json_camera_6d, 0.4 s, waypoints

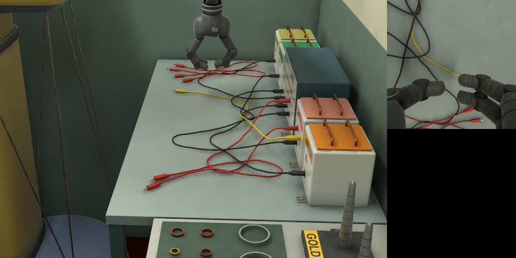R 55 -194 1765, 0 87 49, -100 1 -3, 19, tips 0 -22 158, 15 20 160, -15 20 160. Base. Camera 682, 0 -90 -43
{"arm": {"position": [0.055, -0.194, 1.765], "rotation": [0.032, 0.488, -0.872, -1.000, 0.013, -0.029], "gripper": 0.019, "thumb": [0.000, -0.022, 0.158], "index": [0.015, 0.020, 0.160], "middle": [-0.015, 0.020, 0.160]}, "base": [0.000, 0.000, 0.000]}

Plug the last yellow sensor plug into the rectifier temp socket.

{"arm": {"position": [-0.001, -0.199, 1.778], "rotation": [0.660, 0.388, -0.643, -0.749, 0.281, -0.600], "gripper": 0.020, "thumb": [0.000, -0.021, 0.159], "index": [0.015, 0.020, 0.160], "middle": [-0.015, 0.021, 0.160]}, "base": [0.000, 0.000, -0.001]}
